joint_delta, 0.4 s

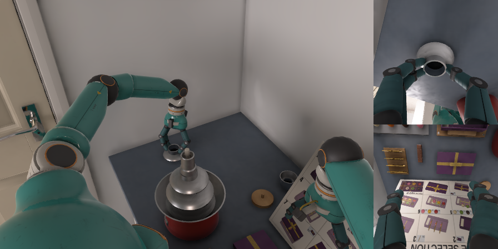R joints 103 53 -68 95 99 -97 -25, 493 -120 246, 0 0 -100, 0 100 0, 126, tips 0 -75 146, 12 74 147, -12 74 147. L joints 81 76 -94 58 -63 77 -66, 466 517 33, -20 -13 -97, 52 -85 0, 36, tips 0 26 145, 12 -27 146, -12 -27 146. Torso joints 458. Base. Camera 48 -389 924, 37 70 -62, 86 -50 -5

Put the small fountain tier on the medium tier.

R500501500501500500500500 L520522504526495519514485t500480493i500518495m500518495 B500500500
